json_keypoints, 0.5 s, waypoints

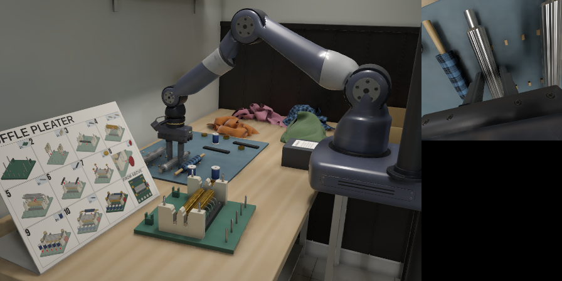R 647 9 29, 0 0 -100, 100 -1 0, 30. Base. Camera 5 1119 510, 40 -87 -31, -91 -42 2
{"arm": {"points": [646.5, 9.3, 148.6, 621.6, 9.6, 28.5, 671.9, 9.3, 28.7]}, "base": [0.0, 0.0, 0.000]}

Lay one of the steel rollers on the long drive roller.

{"arm": {"points": [645.6, 12.0, 167.6, 635.3, 12.0, 47.6, 655.6, 11.9, 47.6]}, "base": [0.1, -0.1, 0.000]}
